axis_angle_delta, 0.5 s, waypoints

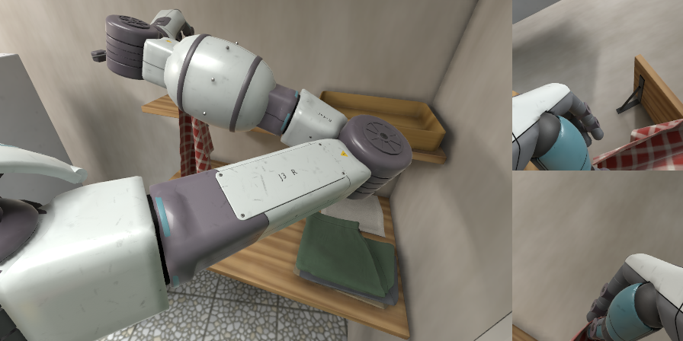R 636 -41 1388, 78 11 -62, 61 8 79, 0, tips 21 49 154, 30 67 156, 6 64 155. L 559 20 942, 90 -41 15, -41 -91 0, 43, tips 21 -26 153, 30 -89 155, 5 -90 154. Base. Camera 24 -452 1504, 78 26 -57, 33 -94 2

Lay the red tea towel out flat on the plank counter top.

right position: 0.0 0.0 0.0; gripper: 0.1; thumb: 0.1 1.6 -0.5; index: -0.1 -1.2 -0.4; middle: 0.0 -0.5 -0.3
left position: 4.5 -0.9 0.2; rotation: 0.02 0.63 0.78 0.4; gripper: 4.0; thumb: 0.0 -0.2 0.0; index: 0.0 0.2 0.0; middle: 0.0 0.1 0.0
base: 0.0 0.0 0.0
